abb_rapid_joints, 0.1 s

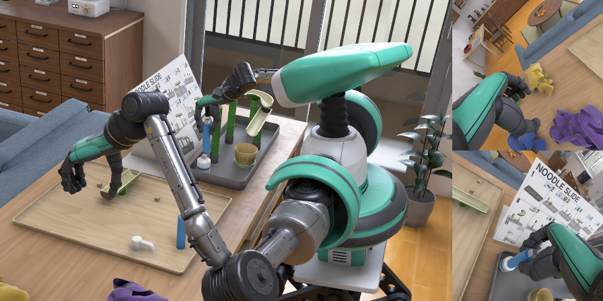R joints 104 84 -86 132 63 -80 65, 461 -298 185, 1 0 -100, 96 -27 1, 16, tips 14 28 124, 24 58 126, 7 59 125, -10 41 57, -22 41 52. L joints 88 84 -35 111 88 -97 25, 432 388 370, 0 -1 -100, -100 -1 0, 50, tips 15 -14 124, 21 -79 126, 4 -80 125, -12 -80 122, -27 -82 109. Torso joints 216. Base. Camera -63 1220 975, 25 -84 -47, -94 -33 9
T_ROB_R: MoveAbsJ [104.3,83.6,-86.1,131.7,62.8,-80.0,65.2], vmax, fine, tool0;
T_ROB_R: g_MoveTo 15.7;
T_ROB_R: Set_thumb [14.3,28.0,124.5];
T_ROB_R: Set_index [24.3,58.2,126.1];
T_ROB_R: Set_middle [6.7,59.3,125.0];
T_ROB_R: Set_ring [-9.5,40.7,57.3];
T_ROB_R: Set_little [-21.6,41.3,52.1];
T_ROB_L: MoveAbsJ [87.6,84.3,-35.4,110.8,88.2,-97.2,24.8], vmax, fine, tool0;
T_ROB_L: g_MoveTo 50.4;
T_ROB_L: Set_thumb [15.3,-14.1,124.3];
T_ROB_L: Set_index [20.9,-79.2,125.6];
T_ROB_L: Set_middle [4.1,-79.6,125.1];
T_ROB_L: Set_ring [-12.4,-80.3,121.6];
T_ROB_L: Set_little [-27.5,-82.0,109.3];
Set_torso [215.9];
Set_base [0.0,0.0,0.0];

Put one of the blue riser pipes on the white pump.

T_ROB_R: MoveAbsJ [104.0,85.7,-85.3,129.5,63.7,-78.1,60.8], vmax, fine, tool0;
T_ROB_R: g_MoveTo 0.9;
T_ROB_R: Set_thumb [17.8,47.8,118.6];
T_ROB_R: Set_index [21.7,46.0,121.5];
T_ROB_R: Set_middle [6.0,51.3,121.4];
T_ROB_R: Set_ring [-10.1,41.2,56.9];
T_ROB_R: Set_little [-21.5,41.7,51.2];
T_ROB_L: MoveAbsJ [87.6,84.3,-35.4,110.7,88.1,-97.2,24.8], vmax, fine, tool0;
T_ROB_L: g_MoveTo 50.5;
T_ROB_L: Set_thumb [15.2,-13.3,124.4];
T_ROB_L: Set_index [20.9,-79.1,125.6];
T_ROB_L: Set_middle [4.1,-79.7,125.3];
T_ROB_L: Set_ring [-12.4,-80.4,121.6];
Set_base [0.0,-0.1,0.0];
